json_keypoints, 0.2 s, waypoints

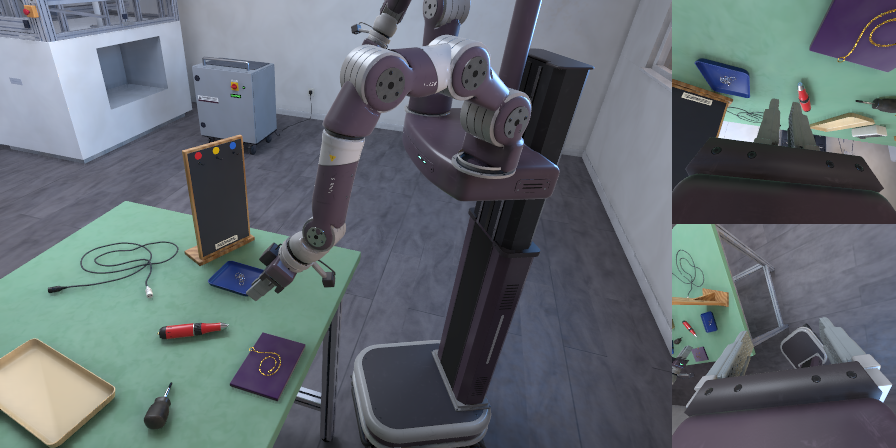R 229 -392 372, 43 5 -90, -49 -83 -28, 94. L 540 267 104, 59 -23 -78, 37 93 1, 17. Base. Camera 490 962 693, -13 -84 -53, -99 13 4
{"right": {"points": [177.1, -397.7, 480.5, 256.9, -345.0, 388.3, 200.9, -439.1, 356.6]}, "left": {"points": [469.4, 294.6, 197.5, 546.7, 284.2, 104.5, 533.1, 250.2, 104.2]}, "base": [0.0, 0.0, 0.000]}

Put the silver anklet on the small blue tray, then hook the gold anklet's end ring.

{"right": {"points": [176.9, -397.4, 480.5, 256.8, -344.8, 388.3, 200.9, -438.9, 356.6]}, "left": {"points": [456.6, 335.8, 188.8, 535.5, 329.3, 96.8, 523.9, 294.6, 96.6]}, "base": [0.1, 0.0, 0.000]}
